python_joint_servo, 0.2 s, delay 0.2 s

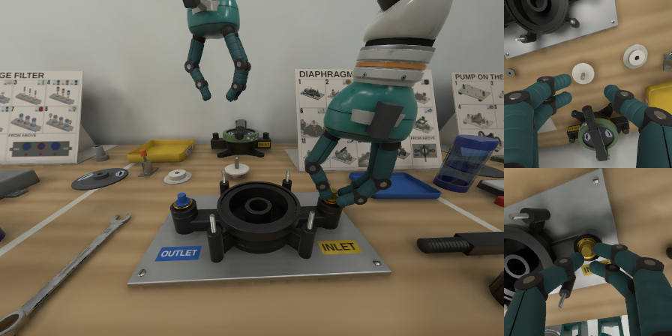R joints 108 59 -102 119 -90 60 3, 412 -126 72, 10 6 -99, -21 -97 -9, 8, tips 0 -13 145, 12 15 146, -12 8 145. L joints 114 37 -89 63 -69 88 123, 558 64 207, 0 -1 -100, 27 96 -1, 38, tips 0 28 146, 12 -27 147, -12 -27 146. Torso joints 476. Base. Head 0 25. Camera 200 0 211, 91 0 -42, 0 -100 0
right.servo_j([1.883, 1.036, -1.774, 2.075, -1.567, 1.054, 0.051])
right.gripper.move(0.008)
right.move_thumb(0.000, -0.013, 0.145)
right.move_index(0.012, 0.015, 0.146)
right.move_middle(-0.012, 0.008, 0.145)
left.servo_j([1.988, 0.638, -1.552, 1.105, -1.200, 1.540, 2.149])
left.gripper.move(0.038)
left.move_thumb(0.000, 0.028, 0.146)
left.move_index(0.012, -0.027, 0.147)
left.move_middle(-0.012, -0.027, 0.146)
torso.move(0.476)
base.move(0.000, 0.000, 0.000)
head.move(0.000, 0.438)

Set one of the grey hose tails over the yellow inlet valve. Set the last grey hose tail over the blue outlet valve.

right.servo_j([1.987, 1.082, -1.738, 2.068, -1.411, 1.125, 0.083])
right.gripper.move(0.030)
right.move_thumb(0.000, -0.028, 0.145)
right.move_index(0.012, 0.027, 0.146)
right.move_middle(-0.012, 0.026, 0.147)
left.servo_j([1.984, 0.635, -1.553, 1.102, -1.199, 1.540, 2.147])
head.move(0.002, 0.437)
